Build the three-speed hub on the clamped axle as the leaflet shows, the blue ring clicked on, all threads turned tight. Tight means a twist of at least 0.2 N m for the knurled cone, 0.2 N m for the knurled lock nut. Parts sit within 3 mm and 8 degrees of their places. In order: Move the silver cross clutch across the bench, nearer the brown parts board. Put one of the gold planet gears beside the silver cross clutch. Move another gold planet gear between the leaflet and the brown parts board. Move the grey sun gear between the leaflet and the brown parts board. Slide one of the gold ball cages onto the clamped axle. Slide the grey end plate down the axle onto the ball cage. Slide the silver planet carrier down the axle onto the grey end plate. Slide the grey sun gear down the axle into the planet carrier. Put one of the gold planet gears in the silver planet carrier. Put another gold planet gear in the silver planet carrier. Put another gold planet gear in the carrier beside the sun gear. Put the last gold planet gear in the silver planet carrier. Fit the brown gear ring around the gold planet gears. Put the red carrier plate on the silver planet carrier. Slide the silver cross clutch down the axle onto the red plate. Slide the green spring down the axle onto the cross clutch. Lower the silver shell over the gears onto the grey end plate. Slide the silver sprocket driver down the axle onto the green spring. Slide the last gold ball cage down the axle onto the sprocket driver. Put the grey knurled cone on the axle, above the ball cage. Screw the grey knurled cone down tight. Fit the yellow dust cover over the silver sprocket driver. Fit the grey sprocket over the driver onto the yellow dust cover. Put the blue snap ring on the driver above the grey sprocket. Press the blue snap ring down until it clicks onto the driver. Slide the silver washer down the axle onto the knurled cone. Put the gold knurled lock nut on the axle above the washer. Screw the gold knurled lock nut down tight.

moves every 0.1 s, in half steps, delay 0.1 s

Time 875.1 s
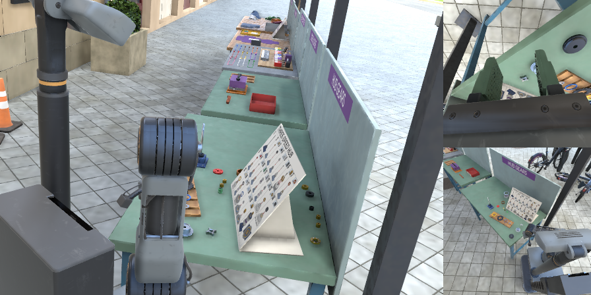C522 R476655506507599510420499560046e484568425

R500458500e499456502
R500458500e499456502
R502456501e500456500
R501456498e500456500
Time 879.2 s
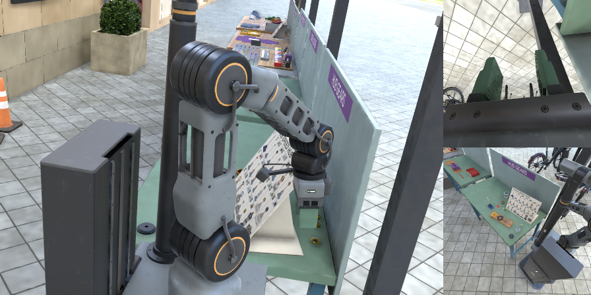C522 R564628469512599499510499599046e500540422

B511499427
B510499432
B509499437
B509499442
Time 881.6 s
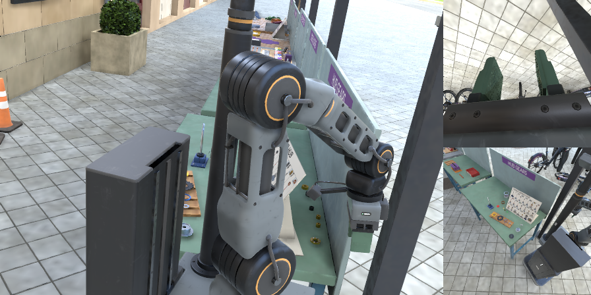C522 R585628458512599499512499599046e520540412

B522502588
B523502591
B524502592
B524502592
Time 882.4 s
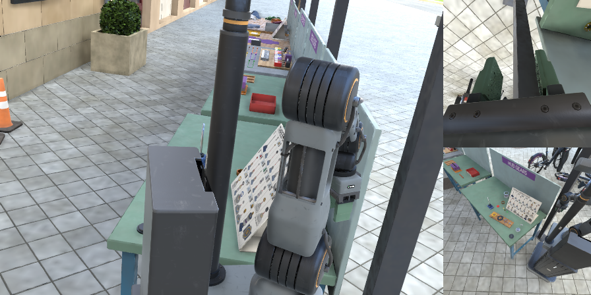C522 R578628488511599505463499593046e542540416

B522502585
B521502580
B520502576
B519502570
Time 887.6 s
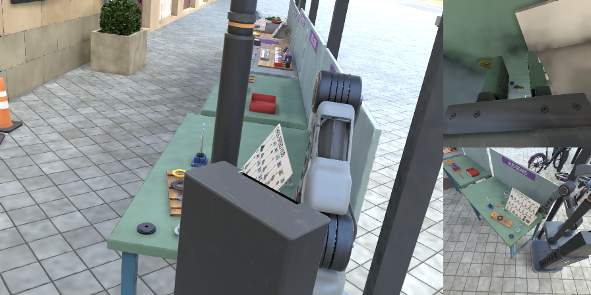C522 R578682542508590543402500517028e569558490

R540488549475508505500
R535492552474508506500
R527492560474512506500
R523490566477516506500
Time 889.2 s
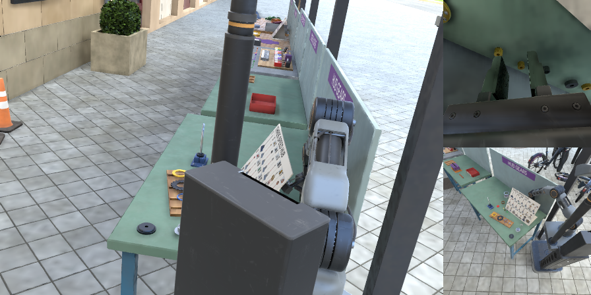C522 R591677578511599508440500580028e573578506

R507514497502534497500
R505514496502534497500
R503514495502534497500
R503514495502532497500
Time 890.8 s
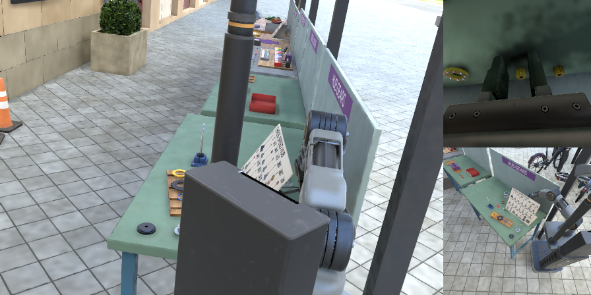C522 R593690574522597497512500599028e572587511

hold
hold
R506500499
R508498498
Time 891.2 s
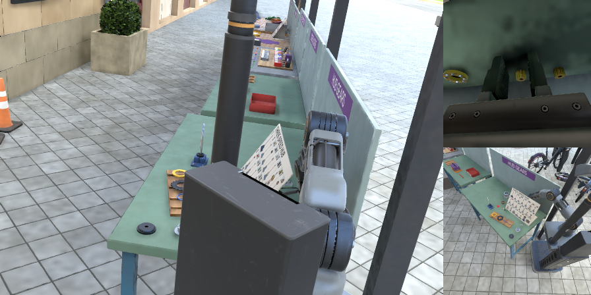C522 R593690574522597497512500599028e572587511

R513498499
R514498500
R513500499
R510500500
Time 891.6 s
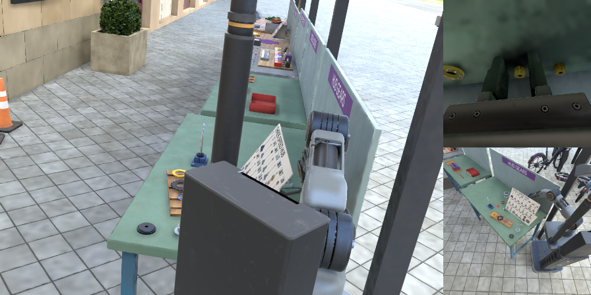C522 R596690574522597497512500599028e573587511

hold
hold
R500500500500500500495
hold
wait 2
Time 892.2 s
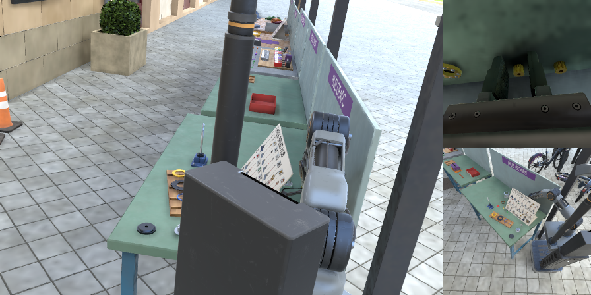C522 R597690574522597497512500599026e574587511

R500500500500500500495
R500500500500500500495
R500500500500500500495
R500500500500500500495
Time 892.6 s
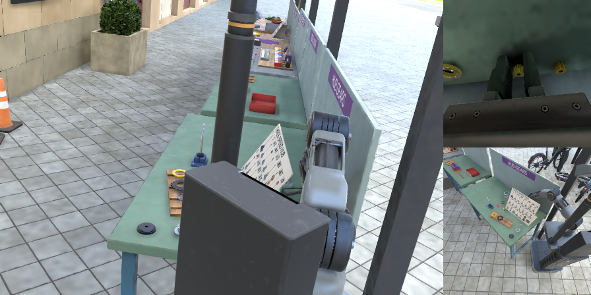C522 R597690574522597497512500599016e574588511

R500500500500500500495
R500500500500500500496
R500500500500500500497
hold
R500500500500500500497
R500500500500500500497
R500500500500500500497
R500500500500500500497
R500500500500500500497
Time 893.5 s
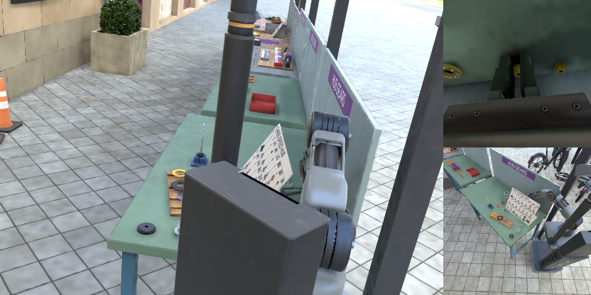C522 R597690574522597497512500599011e574588511

R500498500500500500497
R496488502500494500497
R491476506500488500497
R488472511500480500497
R489474512501476503497
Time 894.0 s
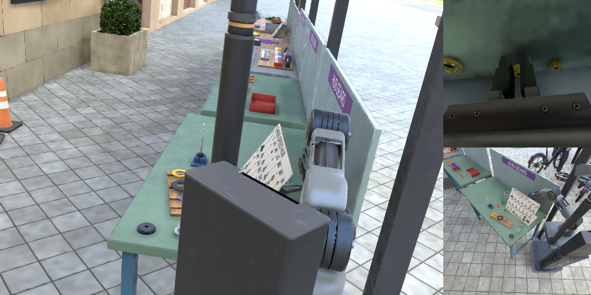C522 R595686576523597499504500600011e573585510

R491476513501472503497
R492476512499470502497
R491476513499468502497
R493476514499468502497
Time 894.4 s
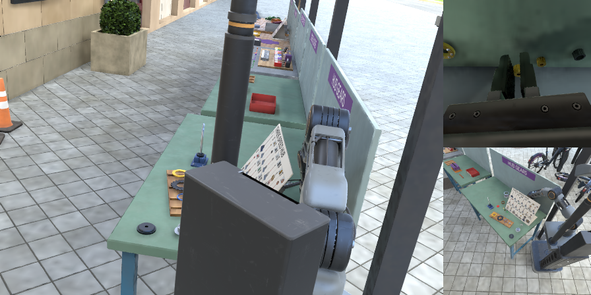C522 R593681578521598503482500598011e572582509

R494476515500466500497
R494476515500464500497
R493472514501464503497
R494468515501464503497
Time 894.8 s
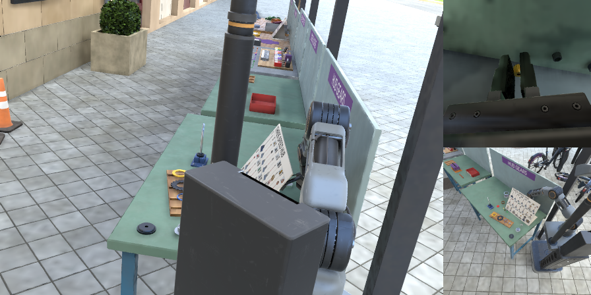C522 R592676582519598509458500591011e571580508

R495464514499464502497
R495460514499464502497
R497454515499464502497
R500446514500462500505
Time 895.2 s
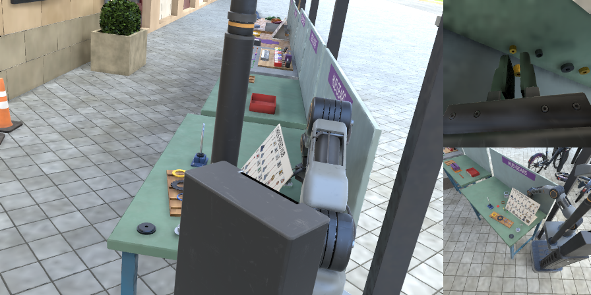C522 R591668585515598512436500577011e571576506

R498440513500462500500
R498436511500464500500
R499426512500464500500
R497418508499466502500
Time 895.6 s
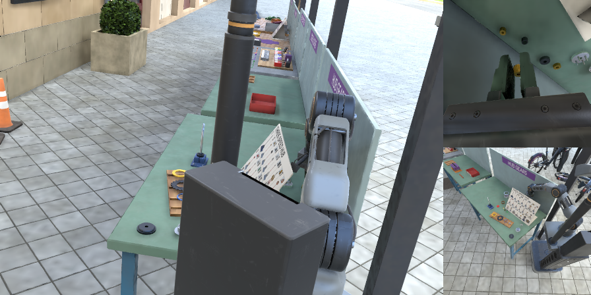C522 R591654587511598516418500557011e571571502

R486408503499472502500
R475400498500480500500
R460398492498492499500
R445402485497506501500
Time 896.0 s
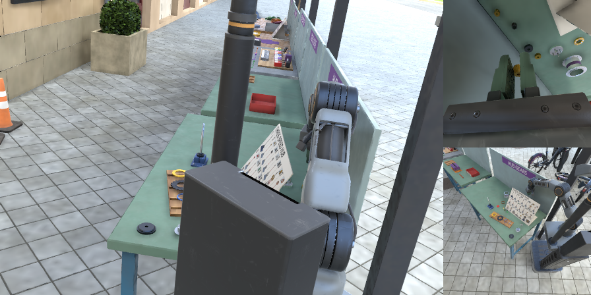C522 R586634587508598517410500544011e569564497

R434410480499520502500
R426418474499528502500
R415436469500532500500
R404458467500534500500
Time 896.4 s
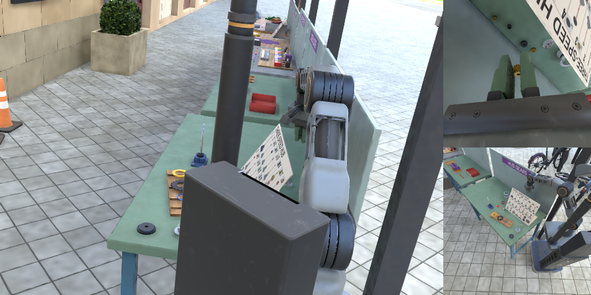C522 R570617582511598515419500559011e562557490

R400494469500532500500
R400528473501526498500
R410560480501518498500
R419576481501512498500
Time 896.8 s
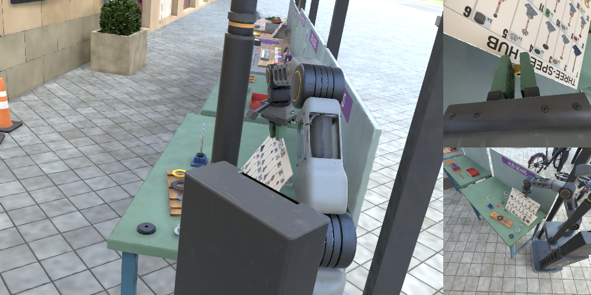C522 R550621576514598513432500573011e554555486

R427586482501508498500
R431590485502506497500
R434592484501506498500
R435594482503506499500
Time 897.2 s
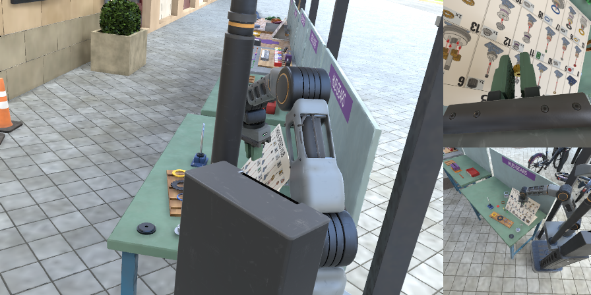C522 R535640572517598513436501577011e547558490

R437594482
R439596480
R443598481500502500500
R446598480
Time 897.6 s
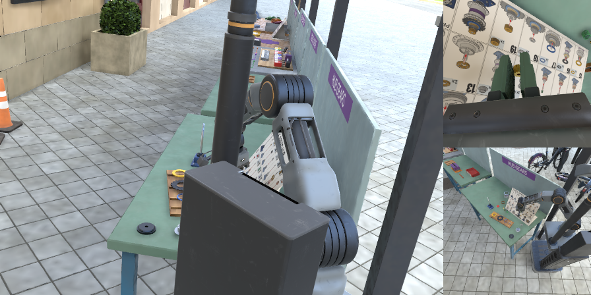C522 R522660568518597514438500578011e539565494

R450600481
R456600482
R466592486
R475578490
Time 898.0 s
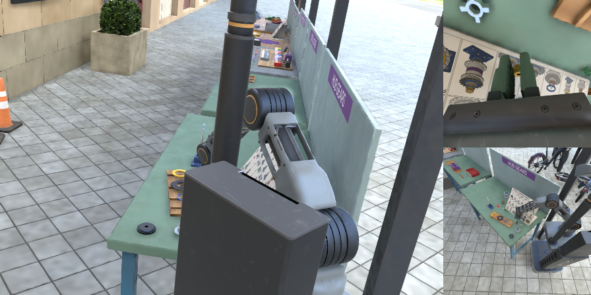C522 R513681564518597513438501579011e532575500

R487556494
R495538497
R497522501
R498514499
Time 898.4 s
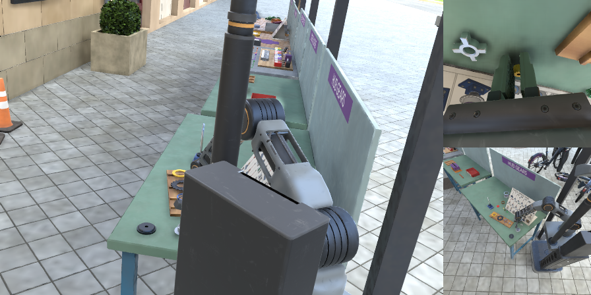C522 R511690563518598514438500579011e529581503

hold
hold
R500502500500500500512
hold
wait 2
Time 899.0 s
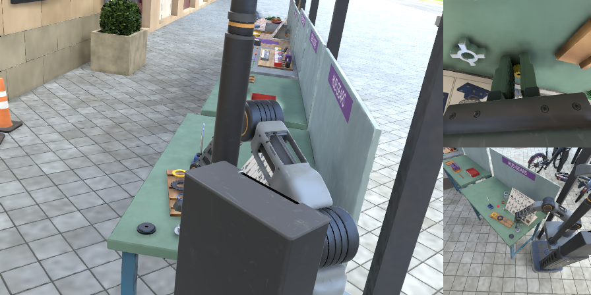C522 R511690563518597514438500578013e529581503

hold
hold
R502492501
R502474504
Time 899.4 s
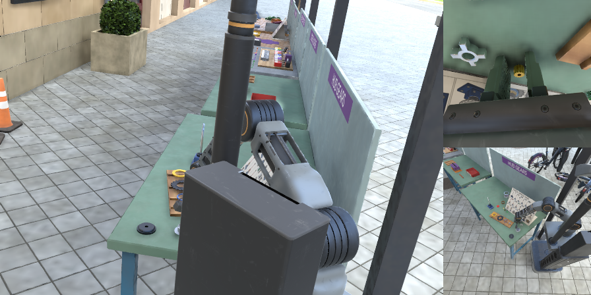C522 R511690563518597514438500578023e529581503

R509452508
R516434516
R524420526500502500505
R531410536
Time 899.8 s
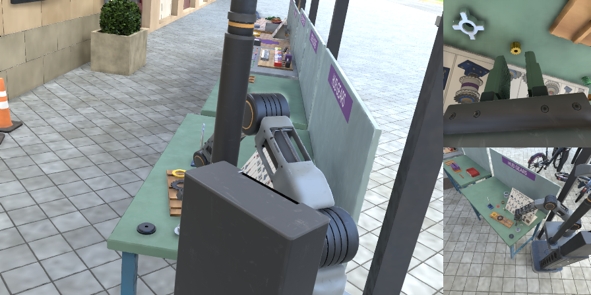C522 R514677566518597514438500579023e533575500

R539404543
R542404548
R545408547
R549410545
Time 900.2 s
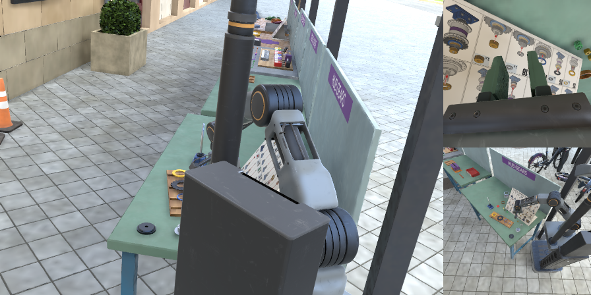C522 R522657576518597514439500579028e539569498

R554410541500498500500
R560410540
R564412534500498500500
R569414527500496500500
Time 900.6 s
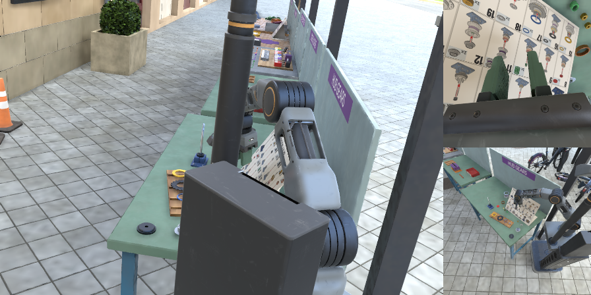C522 R534639585517598514438500578028e546567498

R573416521
R578420517501496498500
R584426516499494497500
R591434516498490499500
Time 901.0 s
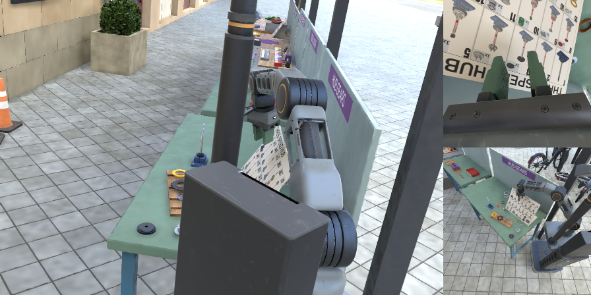C522 R550622589517597515435500576028e553564497

R599456518500484500500
R602484523500476500500
R602516528500470500500
R595544531500466500500
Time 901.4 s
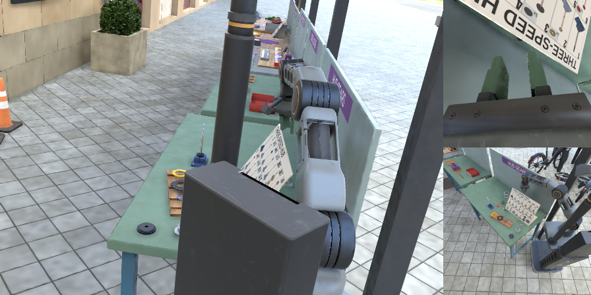C522 R571617594514597517423500564028e562567500

R585566528500468500500
R574580523500472500500
R563590518501482498500
R551600510501496498500
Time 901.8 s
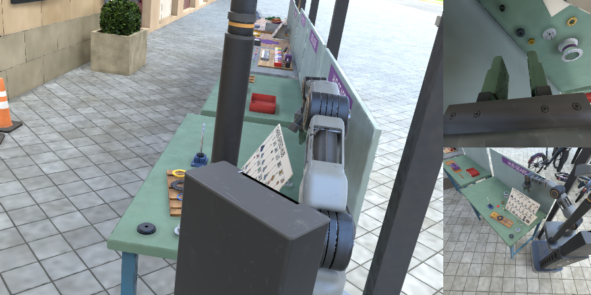C522 R587633599511598519412500548028e570576506

R536602500500512500500
R521598490500526500500
R508588484501534498500
R502578482501538498500
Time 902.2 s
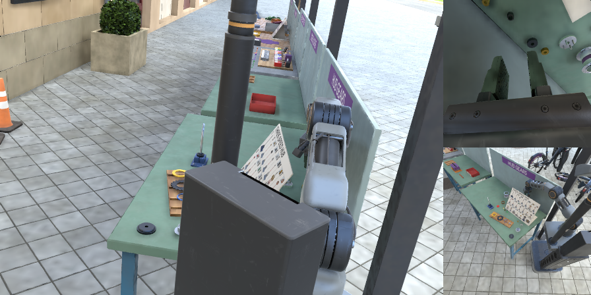C522 R593654598514597517421500561028e572581509

R500568483502540501500
R501562484500540500500
R501554484500540500500
R502548487500540500500
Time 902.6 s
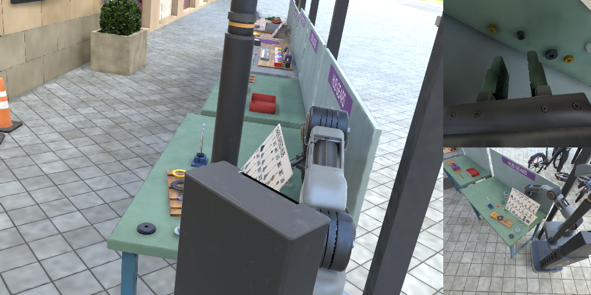C522 R593667594518597513442500581028e571585511

R505544486500538500500
R505540489500538500500
R505536489500538500500
R505532489500540500500
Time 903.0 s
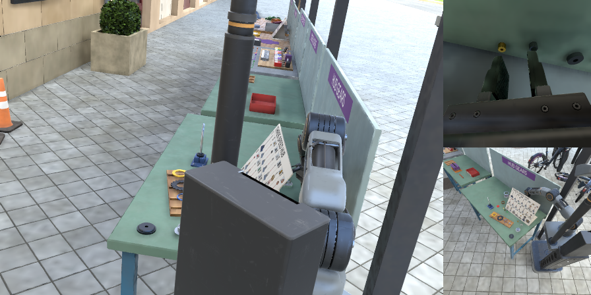C522 R594676592521597507466500594028e572590513

R505530489500540500500
R507530490501538498500
R507534490500536500500
R506534492500534500500
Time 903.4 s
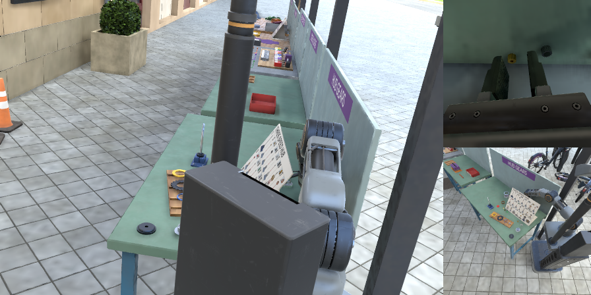C522 R595682590522597501494500600028e572595514

R504534493500530500500
R502532494500522500500
R501526496500514500500
R501520498
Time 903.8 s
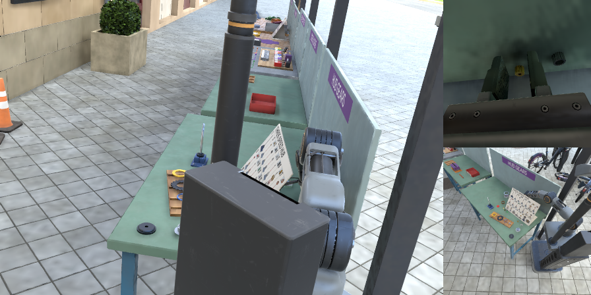C522 R595689588522597497511500599028e573600516

R500512500500502500500
R501506498
hold
hold
R506500499
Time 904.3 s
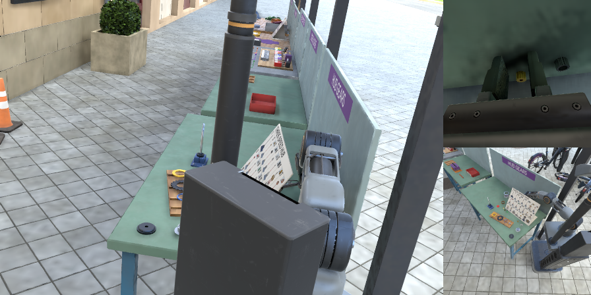C522 R596690588522598497512500599028e573602516

R508498498
R516496498
R516498498
R513500499
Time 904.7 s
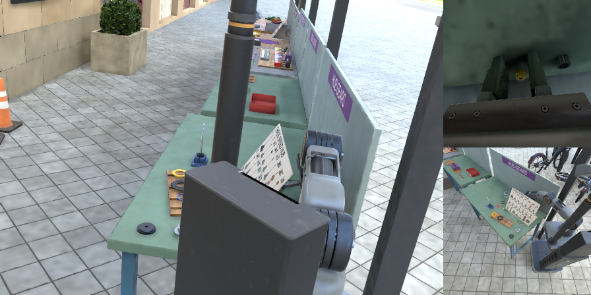C522 R598690588522598497512500599028e574602516

R507502500
R504500501
hold
R500498500500500500495
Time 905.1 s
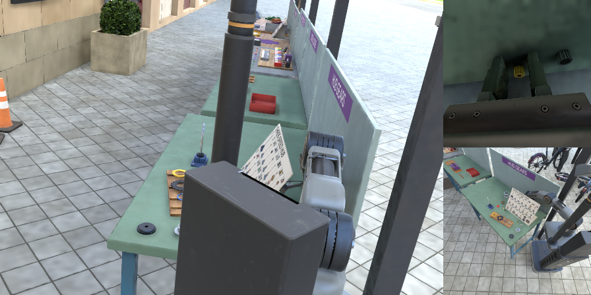C522 R599690588522598497512500599028e574602516

R500498500
R500500500
hold
hold
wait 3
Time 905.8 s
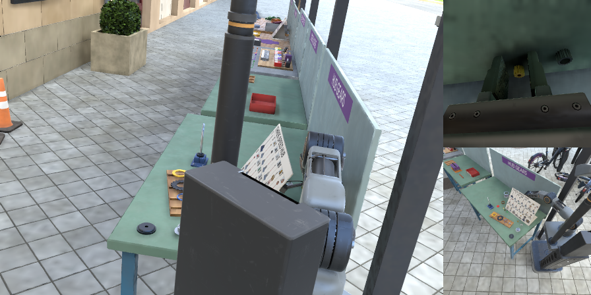C522 R599690588522598497512500599024e574602516

R500500500500500500495
hold
R500500500500500500495
hold
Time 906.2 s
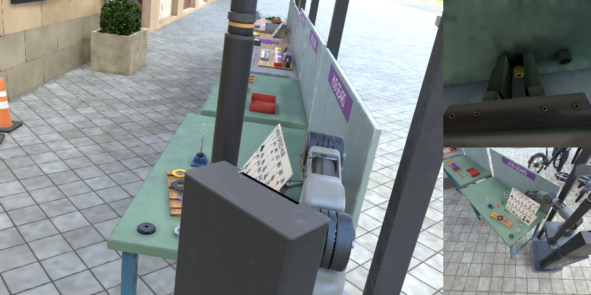C522 R599690588522597497512500599014e574602516

R500500500500500500496
hold
hold
hold
R494486501500494500496
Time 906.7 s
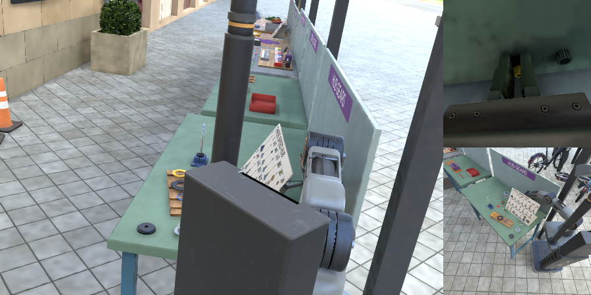C522 R599690588522597497512500599012e574602516

R489474505500488500500
R487466508500482500500
R487470508500480500500
R488470511500476500500
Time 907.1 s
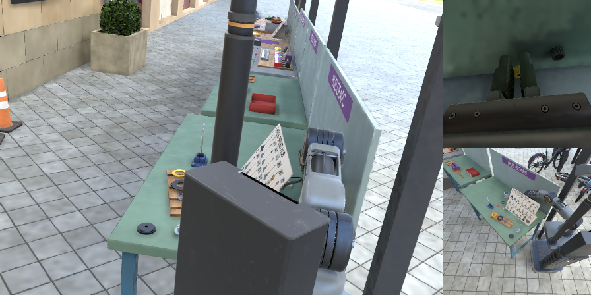C522 R597685589522597499502500600012e573598515

R490470510500472500500
R490470510500470500500
R489470512500468500500
R491468513500468500500
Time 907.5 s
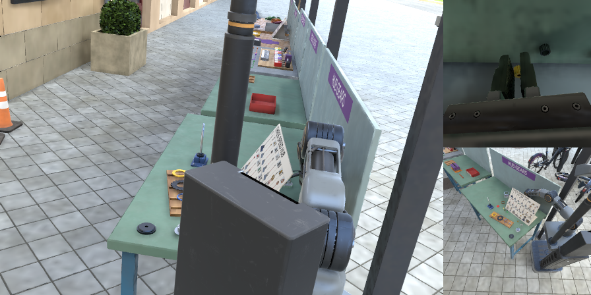C522 R595679592522597504482500598012e572593514

R491468513500468500500
R492466512500466500500
R492466512500466500500
R494462513500466500500
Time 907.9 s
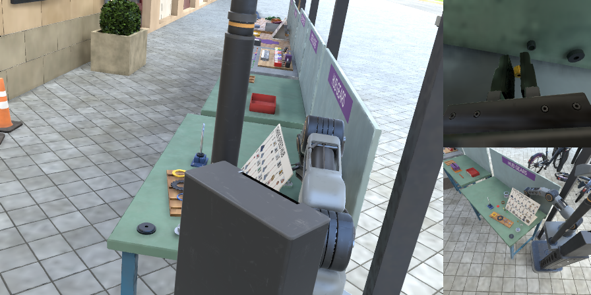C522 R593672594521597509459500591012e571589512

R497460512500466500500
R498454511500464500500
R499448512499462502500
R500444510499464502500
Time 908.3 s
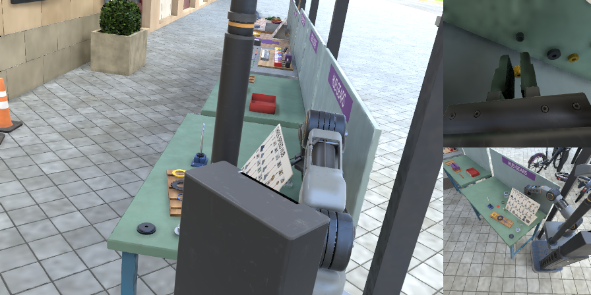C522 R592663597518597514437500578012e571585511

R503442509500466500500
R504434505500466500500
R501424503500468500500
R487414498500476500500
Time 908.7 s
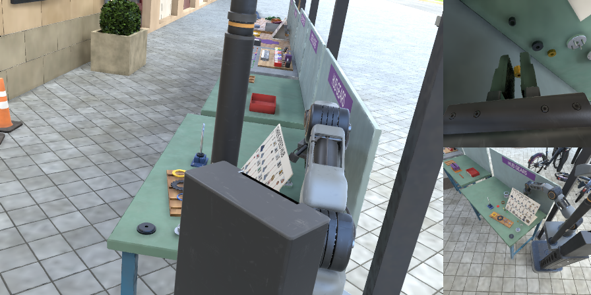C522 R593650598514597518419500559012e572580508

R471406493500486500500
R452404485500498500500
R441408480500508500500
R432416476500516500500
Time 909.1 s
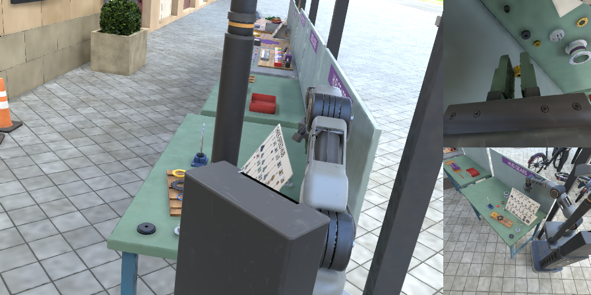C522 R585631596512597519415500553012e568570502

R423422474500522500500
R411440474499524502500
R403462475500522500500
R400500480500518500500
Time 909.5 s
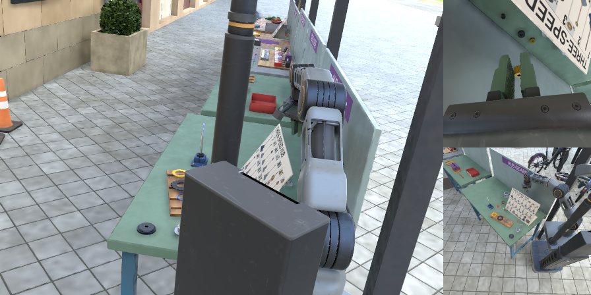C522 R569616591515597517424500565012e559563497

R401532486500512500500
R410560490500508500500
R418578493
R426586491
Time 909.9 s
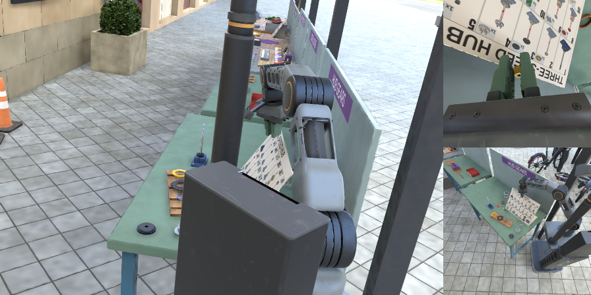C522 R549624588517597516430500571012e551564497

R432590490499502502500
R434592487
R437592486500502500500
R441594484500504500500
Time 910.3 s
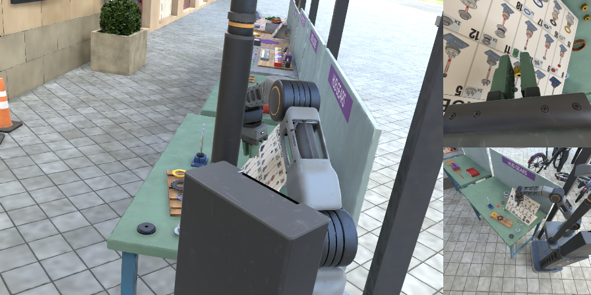C522 R534643585516597515431500572012e545569500

R445596482
R446598480502502501500
R449598480502502501500
R453598480500504500500
